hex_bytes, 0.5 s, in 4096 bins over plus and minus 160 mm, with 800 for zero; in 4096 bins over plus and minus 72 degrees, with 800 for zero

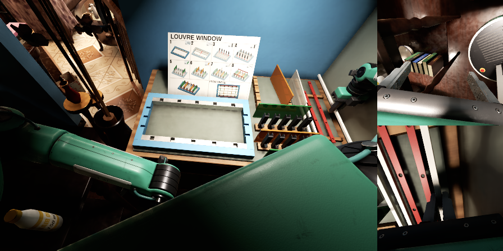R 676 644 527, 0 100 0, 99 0 -10, 10. L -161 622 124, -48 87 -3, 82 44 -36, 110. Base. Head -24 55. Camera 712, 0 83 56, 100 0 0

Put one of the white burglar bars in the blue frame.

8057FE7397FE7FC7FEFFC7FE7FF801800800800000800800800800800
